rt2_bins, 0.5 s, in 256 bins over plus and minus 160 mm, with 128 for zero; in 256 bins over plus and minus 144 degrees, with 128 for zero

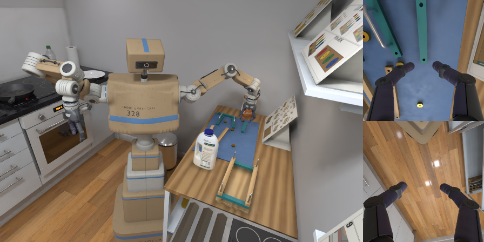R 294 -311 257, 1 0 -100, 80 61 0, 62, tips 0 -40 146, 0 39 147. L -76 741 103, 0 -2 -100, 55 83 -1, 33, tips 0 25 146, 0 -25 146. Base. Camera 1167 -1 837, -85 17 -50, 16 98 7

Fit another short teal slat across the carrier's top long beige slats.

0 128 128 128 128 128 128 130 128 128 128 128 128 128 105 143 124 128 128 128 188 128 128 128 128 128 128 128 128 128
